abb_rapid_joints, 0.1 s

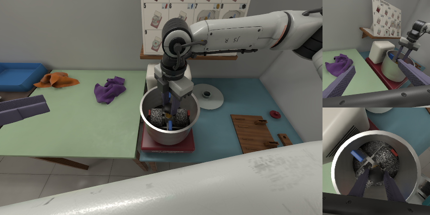R joints 98 31 -96 112 -84 86 145, 394 -96 218, -1 0 -100, -91 -42 1, 43. L joints -19 49 43 125 -66 73 -16, 388 276 346, 51 -79 -34, -66 -62 42, 128. Torso joints 376. Base. Camera 140 -14 595, 56 -11 -82, -19 -98 0
T_ROB_R: MoveAbsJ [97.6,31.4,-95.6,111.7,-84.3,86.4,144.8], vmax, fine, tool0;
T_ROB_R: g_MoveTo 43.3;
T_ROB_L: MoveAbsJ [-18.7,49.0,42.5,125.3,-65.6,73.2,-16.0], vmax, fine, tool0;
T_ROB_L: g_MoveTo 128.0;
Set_torso [376.4];
Set_base [0.0,0.0,0.0];

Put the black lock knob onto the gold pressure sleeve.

T_ROB_R: MoveAbsJ [98.3,31.1,-97.1,111.5,-84.1,85.0,165.5], vmax, fine, tool0;
T_ROB_R: g_MoveTo 57.3;
T_ROB_L: MoveAbsJ [-18.6,49.0,42.3,125.1,-65.7,73.2,-16.2], vmax, fine, tool0;
Set_torso [377.2];
Set_base [0.0,-0.1,0.0];
